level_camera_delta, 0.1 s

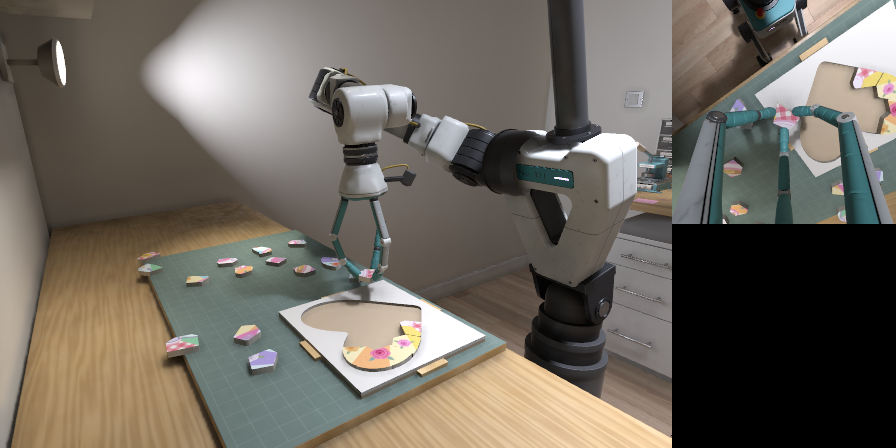R 53 302 708, 6 100 -1, -52 3 -85, 28, tips 0 -20 198, 18 11 199, -17 10 199. Base. Camera 1169, -1 28 96, 100 3 0

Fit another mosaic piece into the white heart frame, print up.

R540508436495466497485t500506498i489495497m511495497 B500500500
